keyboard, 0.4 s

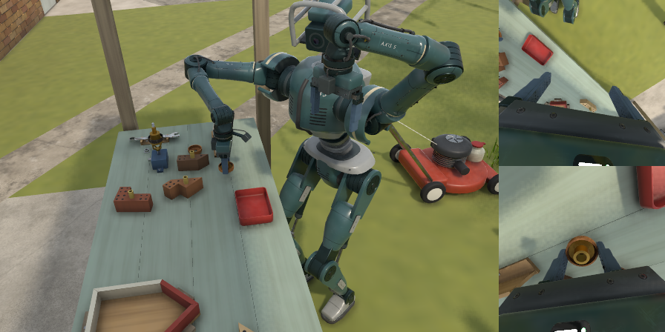R -120 865 1237, 0 100 0, -4 0 -100, 54. L 184 485 884, 0 100 0, 63 0 -77, 110. Base. Camera 919, -2 57 82, 100 4 0

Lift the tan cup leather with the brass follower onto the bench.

R> d9 f34 s3 x2
